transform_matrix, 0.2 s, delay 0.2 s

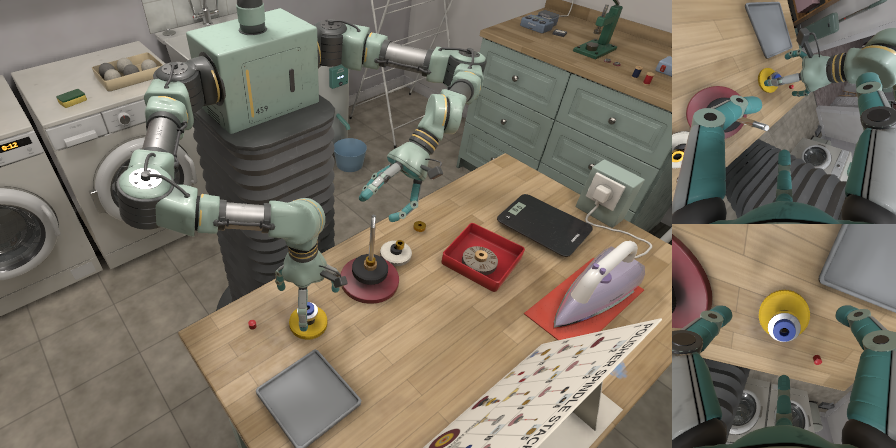R 509 -196 94, 0 0 -100, -17 -99 0, 125, tips 0 -71 146, 61 35 147, -61 35 147. L 512 3 266, 7 -76 -64, 19 -62 76, 113, tips 0 90 144, 32 -18 147, -58 -33 147. Base. Camera 1085 -547 941, -59 44 -68, 60 80 0
right matrix: 0.985 -0.172 -0.002 0.509 -0.172 -0.985 0.004 -0.196 -0.002 -0.004 -1.000 0.094; gripper: 0.125; thumb: 0.000 -0.071 0.146; index: 0.061 0.035 0.147; middle: -0.061 0.035 0.147
left matrix: 0.980 0.187 0.072 0.512 0.175 -0.623 -0.762 0.003 -0.098 0.759 -0.643 0.266; gripper: 0.113; thumb: 0.000 0.090 0.144; index: 0.032 -0.018 0.147; middle: -0.058 -0.033 0.147
base: 0.000 0.000 0.000

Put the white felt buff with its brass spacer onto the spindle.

right matrix: 0.985 -0.172 -0.002 0.509 -0.172 -0.985 0.003 -0.195 -0.002 -0.003 -1.000 0.095; gripper: 0.124; thumb: 0.000 -0.070 0.146; index: 0.061 0.035 0.146; middle: -0.061 0.035 0.146
left matrix: 0.968 0.234 0.086 0.495 0.217 -0.623 -0.751 0.084 -0.122 0.746 -0.655 0.202; thumb: 0.000 0.091 0.144; index: 0.032 -0.019 0.147
